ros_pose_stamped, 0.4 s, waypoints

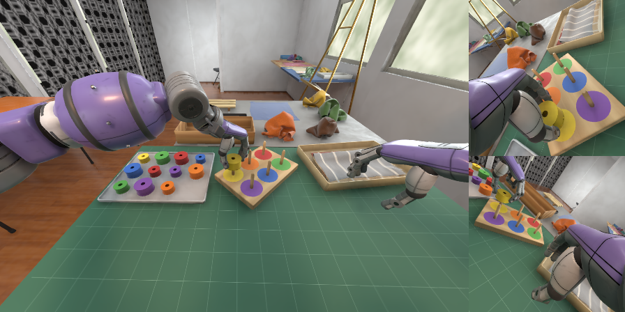R 433 -274 122, 16 7 -98, 92 36 18, 60, tips 15 9 125, 21 84 125, 4 84 125, -13 85 122. L 570 1 81, 0 0 -100, -69 72 0, 40, tips 15 -18 124, 24 -72 126, 6 -74 125, -10 -42 56. Base. Head 0 37. Camera 220 0 361, 80 0 -60, 0 -100 0
right_pose: {position: {x: 0.4334, y: -0.2745, z: 0.1221}, orientation: {x: 0.560, y: 0.824, z: 0.074, w: 0.049}}
right_gripper: {position: 0.0597}
right_thumb: {thumb_x: 0.0150, thumb_y: 0.0094, thumb_z: 0.1246}
right_index: {index_x: 0.0207, index_y: 0.0843, index_z: 0.1253}
right_middle: {middle_x: 0.0039, middle_y: 0.0840, middle_z: 0.1254}
right_ring: {ring_x: -0.0129, ring_y: 0.0847, ring_z: 0.1218}
left_pose: {position: {x: 0.5699, y: 0.0012, z: 0.0808}, orientation: {x: -0.372, y: 0.928, z: 0.001, w: 0.002}}
left_gripper: {position: 0.0404}
left_thumb: {thumb_x: 0.0151, thumb_y: -0.0180, thumb_z: 0.1243}
left_index: {index_x: 0.0236, index_y: -0.0725, index_z: 0.1256}
left_middle: {middle_x: 0.0063, middle_y: -0.0743, middle_z: 0.1251}
left_ring: {ring_x: -0.0099, ring_y: -0.0421, ring_z: 0.0559}
base: {forward: 0.0000, left: 0.0000, turn_left: 0.000}
head: {pan: 0.000, tilt: 0.649}

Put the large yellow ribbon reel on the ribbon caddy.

right_pose: {position: {x: 0.4333, y: -0.2744, z: 0.1222}, orientation: {x: 0.560, y: 0.824, z: 0.074, w: 0.049}}
right_thumb: {thumb_x: 0.0150, thumb_y: 0.0097, thumb_z: 0.1246}
right_index: {index_x: 0.0207, index_y: 0.0844, index_z: 0.1253}
right_middle: {middle_x: 0.0039, middle_y: 0.0841, middle_z: 0.1254}
right_ring: {ring_x: -0.0129, ring_y: 0.0848, ring_z: 0.1218}
left_pose: {position: {x: 0.5688, y: 0.0012, z: 0.0698}, orientation: {x: -0.372, y: 0.928, z: 0.001, w: 0.001}}
left_gripper: {position: 0.0260}
left_thumb: {thumb_x: 0.0165, thumb_y: -0.0326, thumb_z: 0.1220}
left_index: {index_x: 0.0227, index_y: -0.0648, index_z: 0.1242}
left_middle: {middle_x: 0.0062, middle_y: -0.0665, middle_z: 0.1231}
base: {forward: -0.0001, left: -0.0002, turn_left: 0.000}
head: {pan: 0.002, tilt: 0.649}
